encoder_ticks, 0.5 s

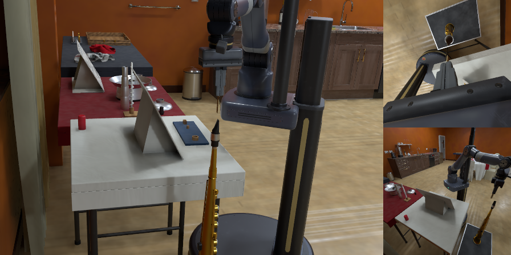R joints -88 53 38 2 90 -33, 75 607 344, -3 -2 -100, 85 52 -4, 0. Torso joints 590. Base. Camera -177 1748 638, 26 -91 -33, -96 -29 5
1047,2656,2479,2067,3072,1669,0,590,0,0,2048

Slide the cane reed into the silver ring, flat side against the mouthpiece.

1031,2738,2323,2068,3140,1687,0,590,0,0,2048
